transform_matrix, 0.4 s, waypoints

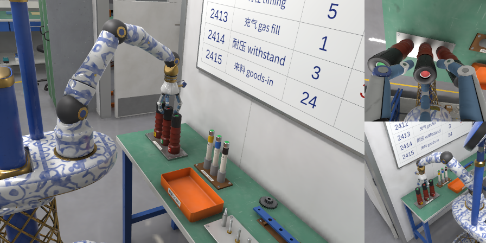R 543 163 205, -1 0 -100, -31 -95 0, 55, tips 0 -35 146, 31 17 146, -31 18 146. Base. Camera -131 -1100 835, 46 77 -43, 87 -48 8
matrix: 0.950 -0.312 -0.007 0.543 -0.312 -0.950 -0.001 0.163 -0.006 0.003 -1.000 0.205; gripper: 0.055; thumb: 0.000 -0.035 0.146; index: 0.031 0.017 0.146; middle: -0.031 0.018 0.146
base: 0.000 0.000 0.000

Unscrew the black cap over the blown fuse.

matrix: 0.390 -0.921 -0.004 0.543 -0.921 -0.390 -0.002 0.163 0.001 0.004 -1.000 0.205; gripper: 0.047; thumb: 0.000 -0.031 0.146; index: 0.027 0.015 0.146; middle: -0.027 0.016 0.146
